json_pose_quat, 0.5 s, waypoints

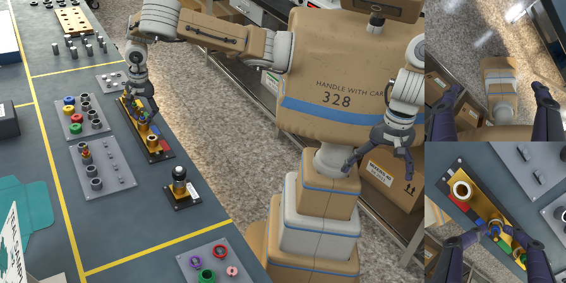R 11 -640 65, 0 0 -100, -14 -99 0, 25, tips 0 -21 146, 0 21 146. L 282 31 193, 0 0 -100, 0 -100 0, 126, tips 0 75 146, 0 -74 147. Base. Camera 1032 -276 828, -77 -10 -63, -15 99 4
{"right": {"position": [0.011, -0.640, 0.065], "rotation": [0.002, -0.997, 0.071, 0.002], "gripper": 0.025, "thumb": [0.000, -0.021, 0.146], "index": [0.000, 0.021, 0.146]}, "left": {"position": [0.282, 0.031, 0.193], "rotation": [0.001, -1.000, 0.000, 0.001], "gripper": 0.126, "thumb": [0.000, 0.075, 0.146], "index": [0.000, -0.074, 0.147]}, "base": [0.000, 0.000, 0.000]}

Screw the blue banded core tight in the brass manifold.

{"right": {"rotation": [0.001, -0.921, 0.388, 0.000], "gripper": 0.005, "thumb": [0.000, -0.010, 0.143], "index": [0.000, 0.005, 0.142]}}
